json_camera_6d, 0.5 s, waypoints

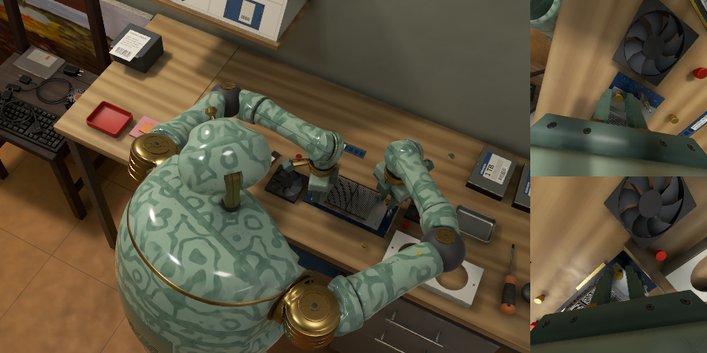R 327 65 1628, -2 55 83, 52 72 -46, 25. L 138 45 1636, -3 56 83, 19 -81 56, 25. Base. Camera 1419, 2 -56 -83
{"right": {"position": [0.327, 0.065, 1.628], "rotation": [0.851, -0.426, 0.307, 0.524, 0.716, -0.460], "gripper": 0.025}, "left": {"position": [0.138, 0.045, 1.636], "rotation": [-0.982, -0.171, 0.085, 0.189, -0.810, 0.556], "gripper": 0.025}, "base": [0.000, 0.000, 0.000]}

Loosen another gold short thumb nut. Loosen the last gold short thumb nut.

{"right": {"position": [0.326, 0.066, 1.628], "rotation": [0.135, -0.822, 0.553, 0.990, 0.128, -0.052], "gripper": 0.011}, "left": {"position": [0.138, 0.045, 1.636], "rotation": [-0.769, 0.516, -0.378, -0.639, -0.646, 0.418], "gripper": 0.011}, "base": [0.000, 0.000, 0.000]}
